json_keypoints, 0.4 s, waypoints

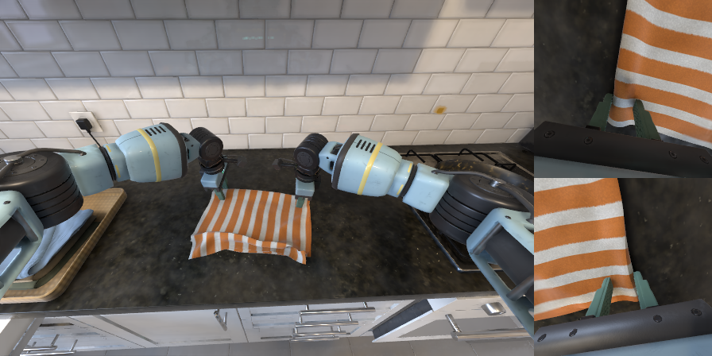R 578 -107 928, 13 2 -99, 98 -13 13, 35. L 610 150 929, 13 -6 -99, -98 13 -14, 35. Base. Head 0 42. Camera 143 0 1410, 74 0 -67, 0 -100 0
{"right": {"points": [561.5, -109.3, 1047.1, 550.5, -103.8, 924.6, 604.6, -110.8, 931.8]}, "left": {"points": [594.2, 156.6, 1047.8, 582.9, 153.5, 925.2, 636.7, 146.2, 932.7]}, "base": [0.0, 0.0, 0.000], "head": [0.001, 0.732]}

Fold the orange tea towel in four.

{"right": {"points": [555.8, -109.3, 1046.1, 550.4, -104.2, 923.9, 598.3, -110.4, 931.3]}, "left": {"points": [587.8, 157.1, 1047.2, 582.6, 153.6, 924.9, 630.3, 147.0, 932.8]}}
